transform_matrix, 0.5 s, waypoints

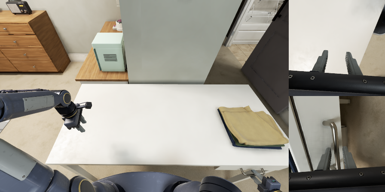R 208 -619 722, 78 0 -62, -62 1 -78, 26. L 384 317 961, 1 -8 -100, -99 -16 0, 40. Base. Head 0 49. Camera 49 -1 1577, 66 0 -75, 0 -100 0
right matrix: -0.008 -0.622 0.783 0.208 -1.000 0.007 -0.004 -0.619 -0.003 -0.783 -0.622 0.722; gripper: 0.026
left matrix: 0.162 -0.987 0.012 0.384 -0.983 -0.163 -0.083 0.317 0.083 0.002 -0.997 0.961; gripper: 0.040
base: 0.000 0.000 0.000
head: 0.001 0.849

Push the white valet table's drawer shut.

right matrix: -0.008 -0.616 0.788 0.188 -1.000 0.008 -0.004 -0.619 -0.004 -0.788 -0.616 0.737; gripper: 0.034
left matrix: 0.162 -0.987 0.012 0.384 -0.983 -0.163 -0.082 0.317 0.083 0.001 -0.997 0.961
